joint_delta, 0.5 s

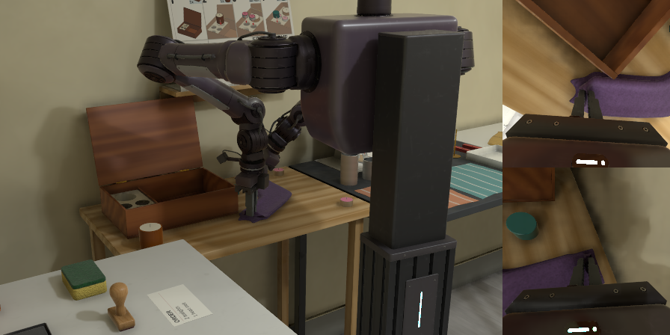R joints 76 8 -117 50 -18 8 -126, 674 53 828, 39 53 -76, 92 -12 38, 8. L joints 91 38 -126 115 -56 -17 26, 377 158 823, 7 0 -100, 68 -73 5, 7. Torso joints 767. Camera -1015 701 1426, 89 -35 -30, -37 -93 -1

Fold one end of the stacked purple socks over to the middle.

R487444495385492561495518 L505539489533514478483536 T501
